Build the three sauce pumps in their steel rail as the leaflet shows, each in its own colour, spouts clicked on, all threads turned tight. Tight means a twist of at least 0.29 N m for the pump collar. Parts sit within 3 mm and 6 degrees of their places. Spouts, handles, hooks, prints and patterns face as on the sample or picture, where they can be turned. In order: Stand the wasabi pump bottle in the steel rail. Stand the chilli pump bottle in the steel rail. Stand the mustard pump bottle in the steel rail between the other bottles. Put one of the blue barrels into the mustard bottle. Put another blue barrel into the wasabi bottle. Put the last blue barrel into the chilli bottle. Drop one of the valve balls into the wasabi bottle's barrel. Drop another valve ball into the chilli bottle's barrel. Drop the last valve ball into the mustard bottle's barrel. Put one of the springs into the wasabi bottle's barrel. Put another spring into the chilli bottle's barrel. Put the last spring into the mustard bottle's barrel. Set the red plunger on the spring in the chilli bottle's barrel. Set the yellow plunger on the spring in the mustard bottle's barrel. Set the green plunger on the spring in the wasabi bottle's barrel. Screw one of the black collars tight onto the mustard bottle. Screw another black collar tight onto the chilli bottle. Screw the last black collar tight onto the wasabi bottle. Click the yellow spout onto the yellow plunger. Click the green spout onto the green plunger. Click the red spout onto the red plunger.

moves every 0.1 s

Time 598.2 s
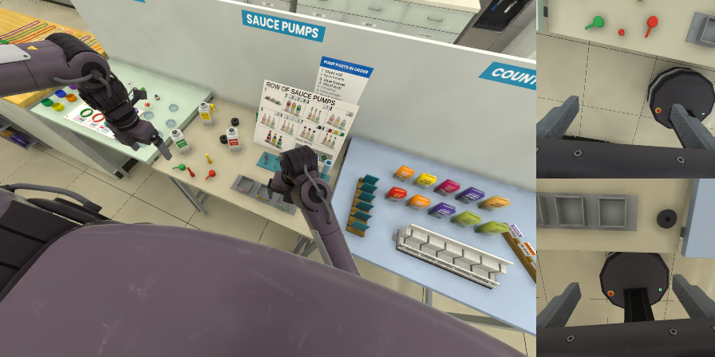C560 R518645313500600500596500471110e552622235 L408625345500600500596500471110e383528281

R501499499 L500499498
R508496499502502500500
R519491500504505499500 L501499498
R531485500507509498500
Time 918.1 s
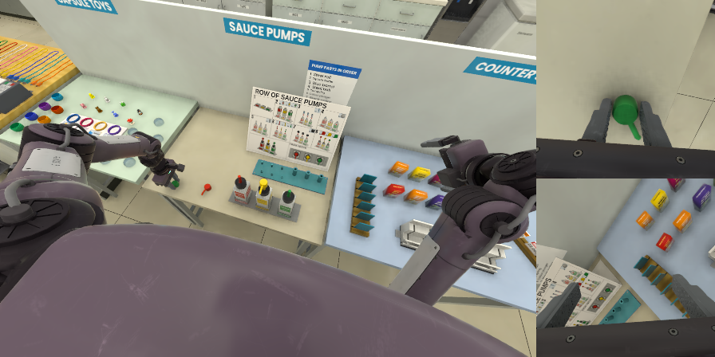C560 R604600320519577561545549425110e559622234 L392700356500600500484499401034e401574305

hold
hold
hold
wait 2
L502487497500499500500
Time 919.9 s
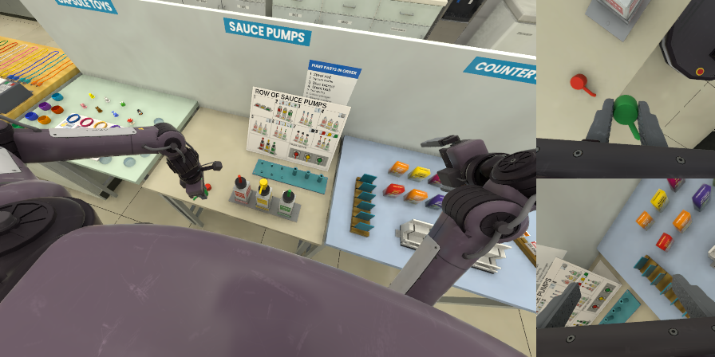C560 R604600320519577561545549425110e559622234 L442667329500600500524500403028e387558295

L547478482500490500500
L548478484500490500500
L549478487500490500500
L550478490499490500500
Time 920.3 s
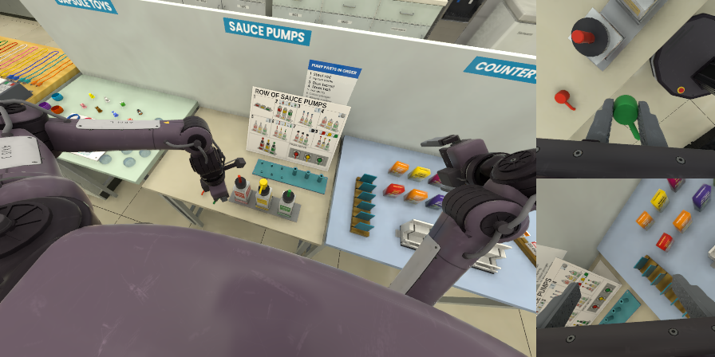C560 R604600320519577561545549425110e559622234 L463657323500600500538500408028e395561304

L550478493499490500500e539500534
L551478498500490500500e546487537
L551479502500490500500e550479535
L551481504500490500500e553476530
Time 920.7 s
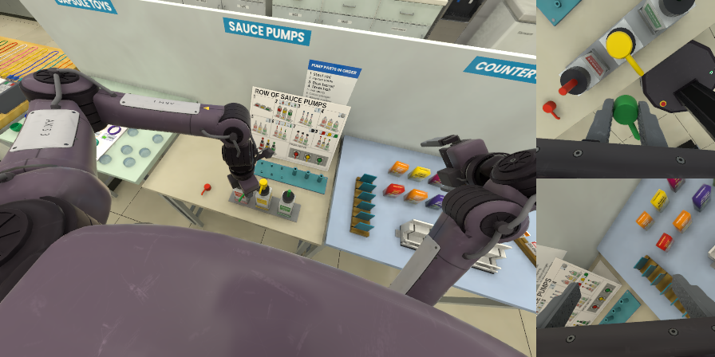C560 R604600320519577561545549425110e559623234 L485648324500600500552500414028e413557320

L552482504500490500500e557472525
L552485504500490500500e555476518
L552489504500490500500e555480512
L551498504500490499500e552491507
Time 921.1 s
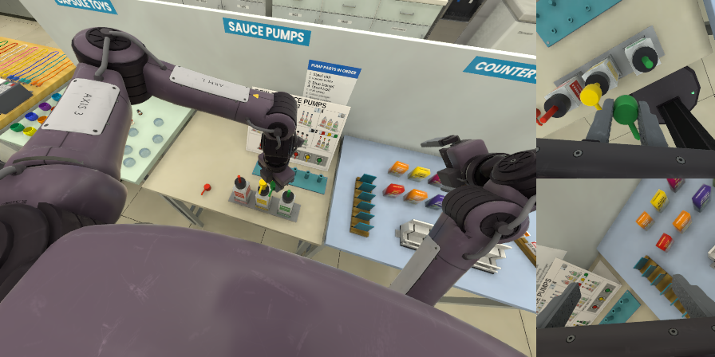C560 R604600320519577561545549425110e559623234 L508643327499600500564500423028e438546329

L546507504500491499500
L529515501500493500500
L513518500501495500500
L503512500
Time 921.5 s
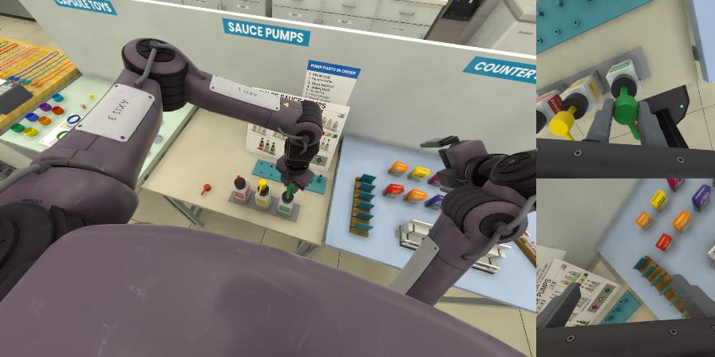C560 R604601319519577561545549425110e558623233 L519649328499600500571501430028e452550329

hold
hold
hold
hold
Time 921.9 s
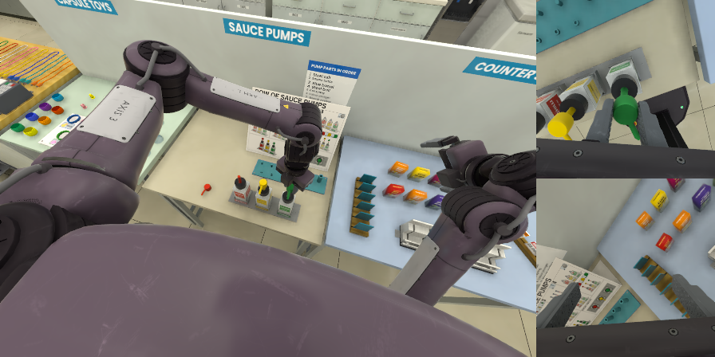C560 R604601319519577562545549425110e558623233 L520650328500600500572500430028e453551329

hold
hold
L498500499
hold
hold
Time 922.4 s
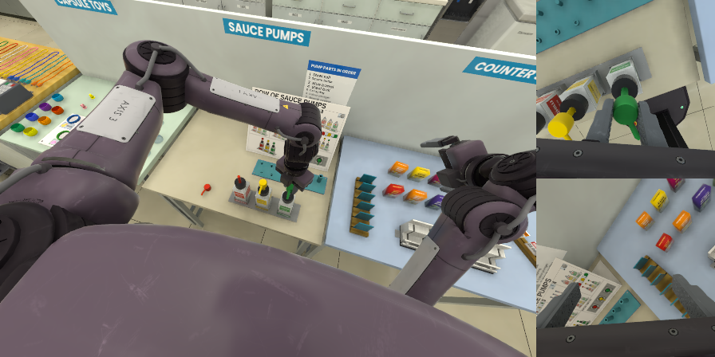C560 R604601319519577561545549425110e558623233 L520650328500600500571500430028e453551329

hold
L498503499
L497508499500499500500
L497509499
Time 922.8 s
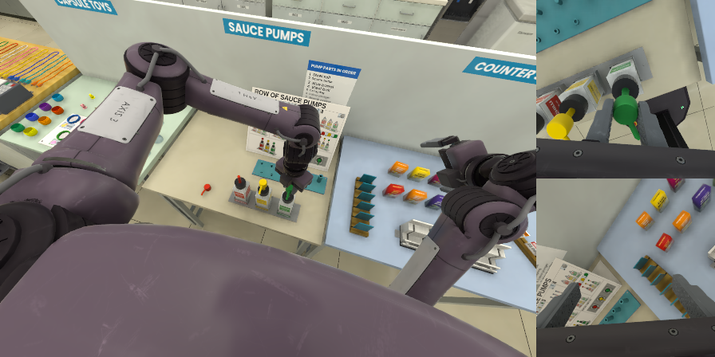C560 R604601320519577561545549425110e558623233 L519652328500600500572500430028e452552329

L498509499
L499508499
L500508499
L500508499
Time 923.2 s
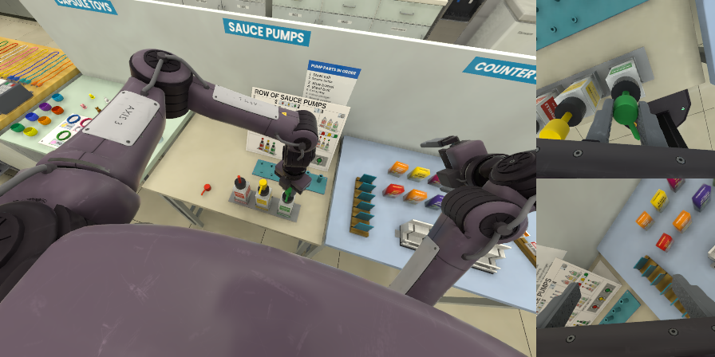C560 R604601319519577561545549425110e558623233 L519656328500600500572500431028e453555329

L499509499
L498511499
L498514500
L498515500
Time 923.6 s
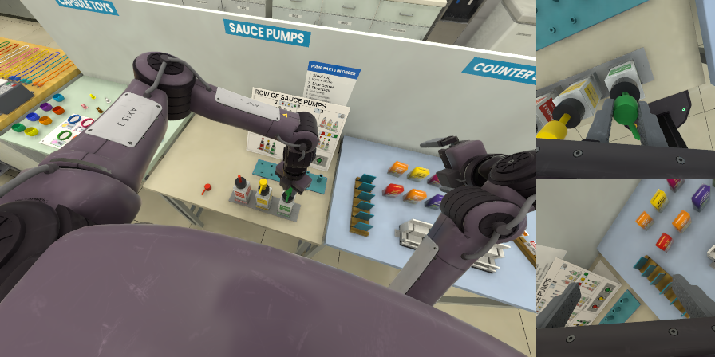C560 R604601320519576562545549426110e558623235 L520657329500600501572501431028e454555330

hold
hold
L497514499
L497509498
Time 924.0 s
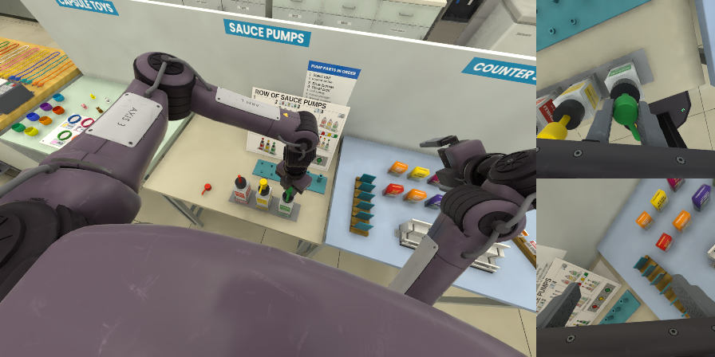C560 R604601320519577562545549425110e558623235 L520657329500600501572500431028e454555330

L497504498
L497498498
L497493498e499494501
Re501501502 L498493498e500493501
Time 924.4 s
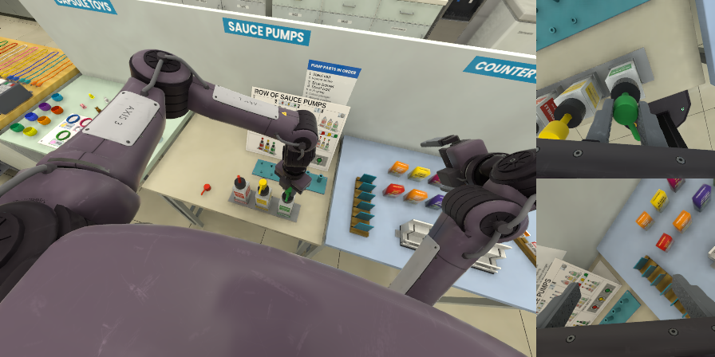C560 R604600320519577561545549425110e559623234 L519656328500600500572500431028e453554329

hold
hold
L499499499
hold
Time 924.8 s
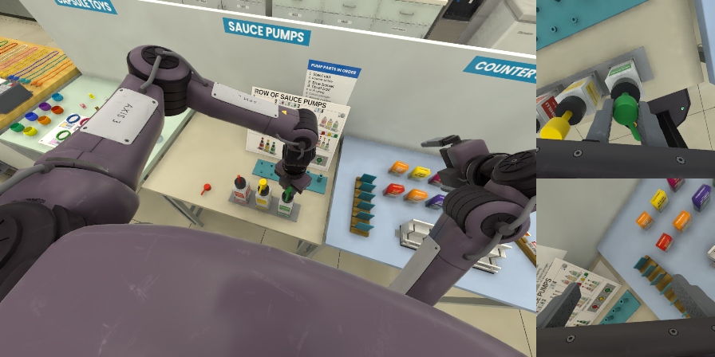C560 R604600319519577562545549425110e558623234 L519654328500600500572500431028e453553329

hold
L499502499
L499504499
L499503499
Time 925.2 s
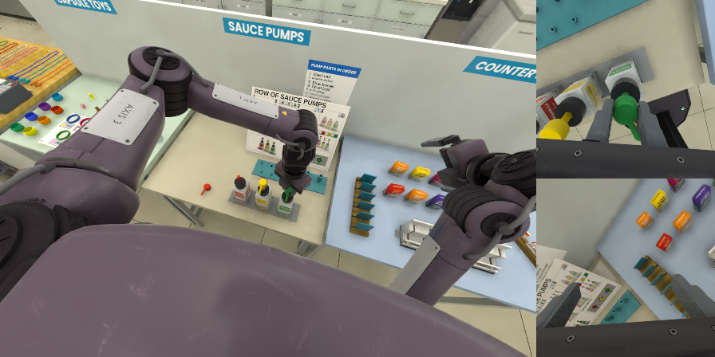C560 R604600319519577561545549425110e558622234 L519655328500600500572500431028e453553329

L499501499
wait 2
L499500499
hold
L498501499
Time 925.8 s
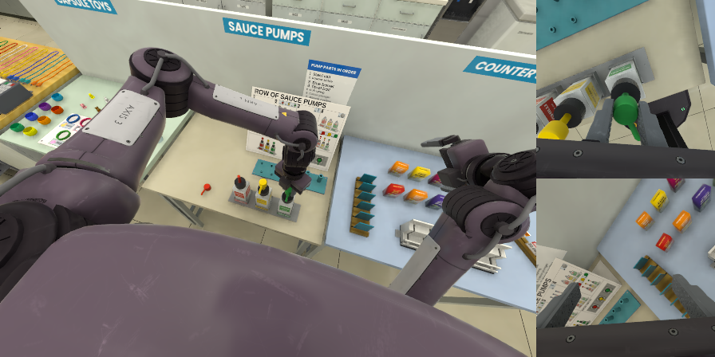C560 R604600319519577561545549425110e558622234 L519656328500600500572500431028e453554329

hold
hold
L499500498500500500520
hold
hold
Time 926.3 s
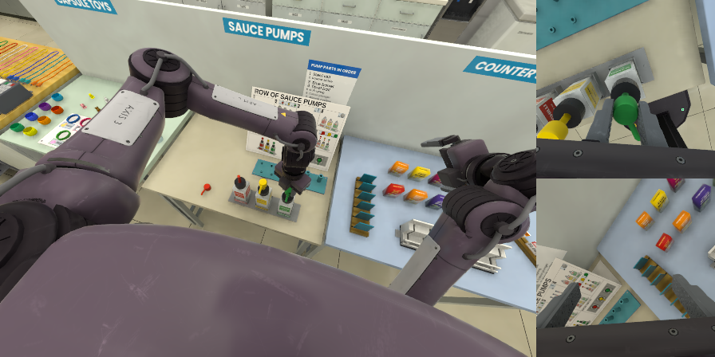C560 R604600320519577561545549425110e558622234 L519656328500600500572500431028e452554329

hold
hold
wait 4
L499499500
hold
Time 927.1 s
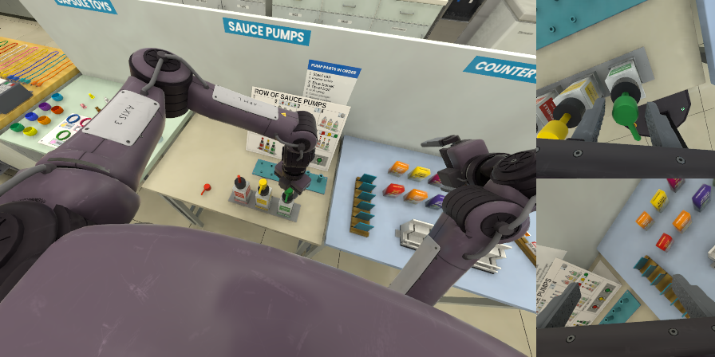C560 R604600319519577561545549425110e558622234 L519656328500600500572500431048e453554329

L499498499
hold
hold
hold
L499489500
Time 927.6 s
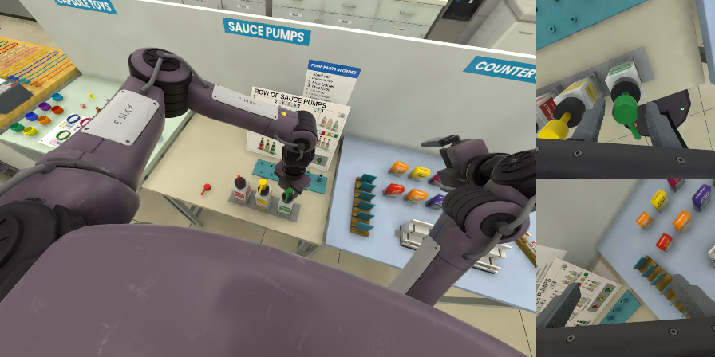C560 R604600319519577561545549425110e558622234 L519656328500600500572500431048e453554329

L497477499
L484473496500501500500
L469477493500503500500
L457489492500504500500e459490498
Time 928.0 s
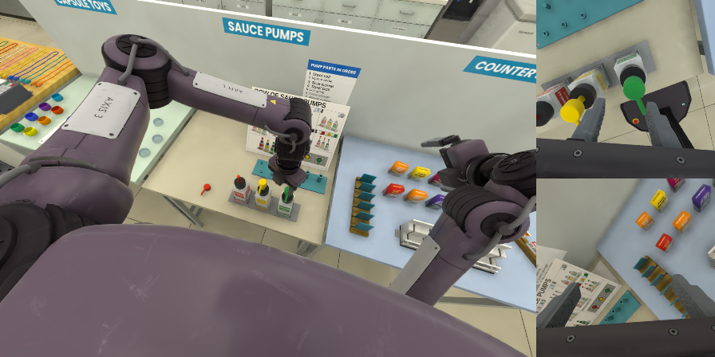C560 R604600319519577562545549425110e558622234 L514647327500600500571500430048e443548329

L450501491499504500500e457496494
L449510491499503500500e456502492
L450514491500503500500e456504489
L451515492500504500500e456504485
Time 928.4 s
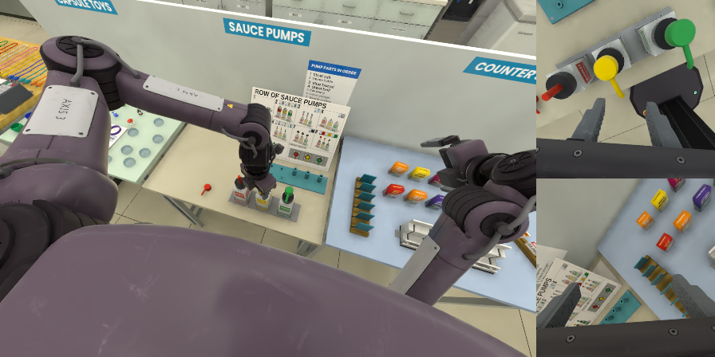C560 R604600320519577562545549425110e558623234 L490649322500600500567500425048e424548325

L452516493500504500500e457504482
L452517499500503500500
L452518505500503501500
L454518514500504501500
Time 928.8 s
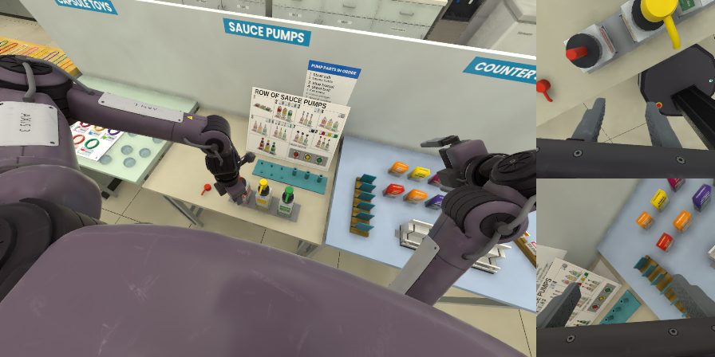C560 R604600320519577562545549425110e558623234 L469657322500600500562500422048e405550315

L458517522500504500500
L462517527500504500500
L464518530501504500500
L465520531501503500500
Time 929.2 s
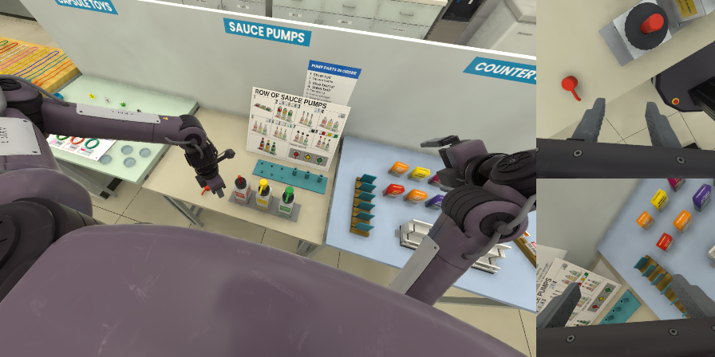C560 R604600320519577561545549425110e559623234 L451665334500600500558499418048e397552308

L466522530500503500500
L468524529500504500500e502515500
L470527527501504501500
L474532522501503501500
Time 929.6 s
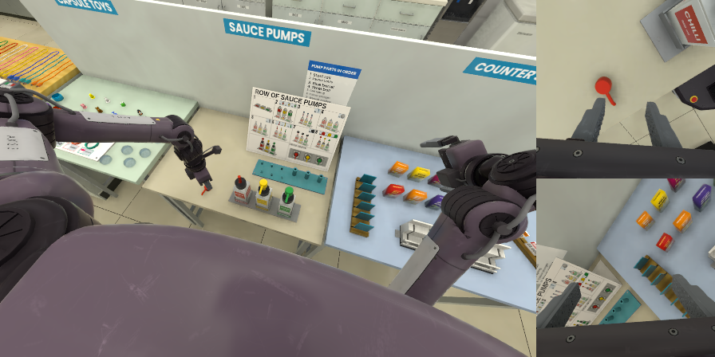C560 R604601320519577561545549425110e558623234 L436677347500600499553499415048e397558307

L480534519501503500500
L488529511501503500500
L495521504
L499511500
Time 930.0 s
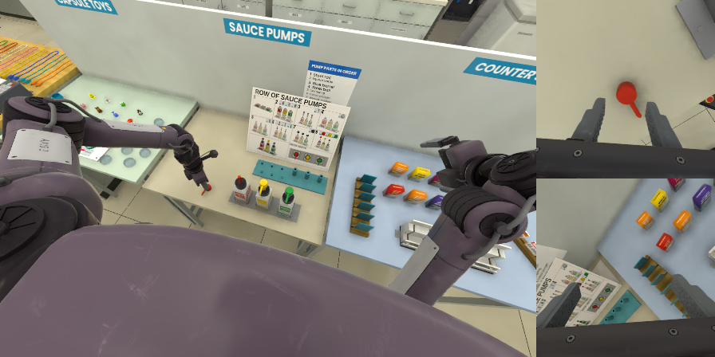C560 R604601320519577561545549425110e558623233 L430690352500600500550500413048e403564311

L500502499500500500500
L501498499
hold
hold
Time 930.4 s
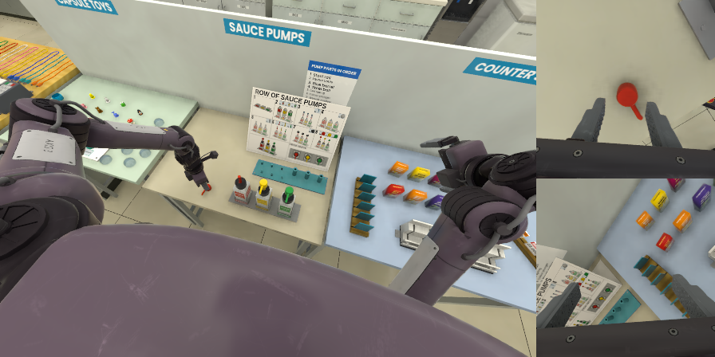C560 R604601320519577561545549425110e558623234 L429691352500600500550500413048e403565311

hold
hold
L502498499
hold
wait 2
